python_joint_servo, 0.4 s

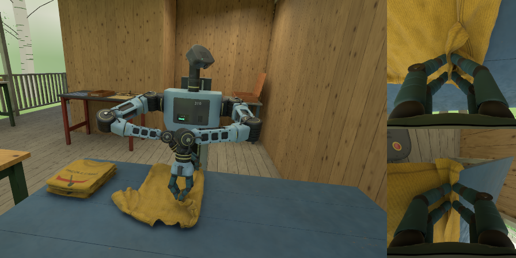R joints 73 41 -110 139 43 -37 21, 244 55 30, 0 71 -71, 0 71 71, 0, tips 19 -7 131, 19 9 132, -19 8 133, -19 -8 132. L joints 82 16 -88 80 74 -85 -31, 535 27 61, 16 0 -99, 9 100 2, 0, tips 19 5 131, 19 -10 131, -19 -9 132, -19 4 132. Torso joints 619. Base. Camera 1215 129 533, -95 -10 -29, -12 99 6
right.servo_j([1.278, 0.716, -1.919, 2.418, 0.742, -0.645, 0.374])
right.gripper.move(0.000)
right.move_thumb(0.019, -0.007, 0.131)
right.move_index(0.019, 0.009, 0.132)
right.move_middle(-0.019, 0.008, 0.133)
right.move_ring(-0.019, -0.008, 0.132)
left.servo_j([1.434, 0.287, -1.534, 1.401, 1.297, -1.480, -0.543])
left.gripper.move(0.000)
left.move_thumb(0.019, 0.005, 0.131)
left.move_index(0.019, -0.010, 0.131)
left.move_middle(-0.019, -0.009, 0.132)
left.move_ring(-0.019, 0.004, 0.132)
torso.move(0.619)
base.move(0.000, 0.000, 0.000)

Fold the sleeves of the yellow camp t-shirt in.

right.servo_j([1.278, 0.716, -1.919, 2.418, 0.741, -0.643, 0.373])
right.move_thumb(0.019, 0.026, 0.108)
right.move_index(0.019, -0.036, 0.092)
right.move_middle(-0.019, -0.038, 0.091)
right.move_ring(-0.019, 0.036, 0.093)
left.servo_j([1.394, 0.183, -1.549, 1.253, 1.314, -1.458, -0.689])
left.move_thumb(0.019, -0.028, 0.108)
left.move_index(0.019, 0.035, 0.093)
left.move_middle(-0.019, 0.034, 0.094)
left.move_ring(-0.019, -0.041, 0.089)
